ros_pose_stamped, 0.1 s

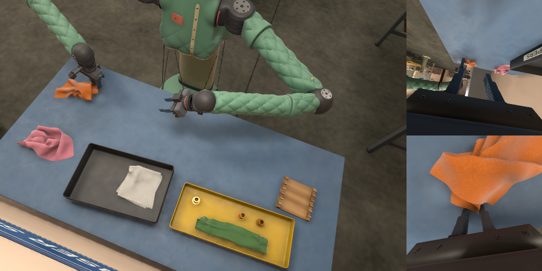R 549 -317 13, 0 0 -100, -20 -98 0, 26. L 613 91 170, 1 -82 -58, 100 1 0, 45. Base. Camera 1150 373 1089, -45 -8 -89, -35 93 9
right_pose: {position: {x: 0.5489, y: -0.3170, z: 0.0133}, orientation: {x: 0.995, y: -0.099, z: -0.001, w: 0.002}}
right_gripper: {position: 0.0259}
left_pose: {position: {x: 0.6134, y: 0.0907, z: 0.1699}, orientation: {x: 0.624, y: 0.631, z: -0.322, w: 0.328}}
left_gripper: {position: 0.0454}
base: {forward: 0.0000, left: 0.0000, turn_left: 0.000}

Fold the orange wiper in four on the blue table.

right_pose: {position: {x: 0.5489, y: -0.3170, z: 0.0139}, orientation: {x: 0.995, y: -0.099, z: -0.002, w: 0.001}}
right_gripper: {position: 0.0229}
left_pose: {position: {x: 0.6135, y: 0.0906, z: 0.1698}, orientation: {x: 0.624, y: 0.632, z: -0.322, w: 0.328}}
